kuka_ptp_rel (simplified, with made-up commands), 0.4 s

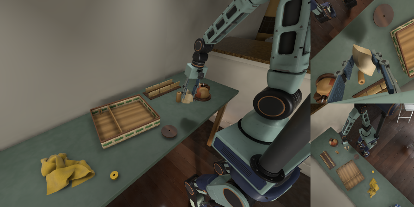R joints -11 10 -6 129 9 36 8, 404 56 193, 9 8 -99, 17 98 10, 52. Torso joints 369. Base. Camera -129 544 643, 72 -36 -60, -45 -89 -1

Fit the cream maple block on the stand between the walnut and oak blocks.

PTP_REL {A1 12.17, A2 4.58, A3 -5.12, A4 -5.86, A5 7.27, A6 2.60, A7 -10.11}
GRIP(49.3)
